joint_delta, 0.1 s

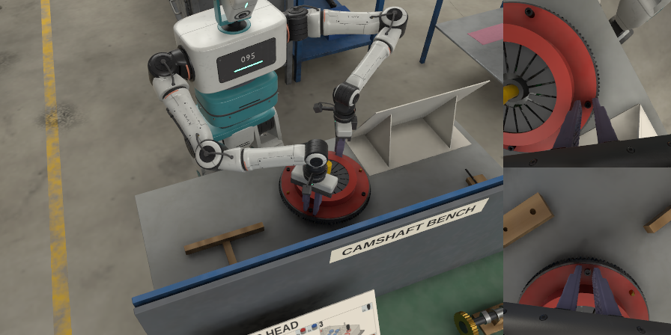R joints 64 1 -62 66 -126 102 113, 517 4 66, -1 0 -100, -85 -52 1, 22. L joints 98 54 -115 123 -96 72 -53, 367 221 67, 0 0 -100, -84 55 0, 22. Torso joints 357. Base. Camera 1160 -504 1203, -59 29 -75, 49 87 -5

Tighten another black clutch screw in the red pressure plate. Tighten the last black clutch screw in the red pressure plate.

R510512465499529473283500 L477502506497484495755500 T507 B500500500
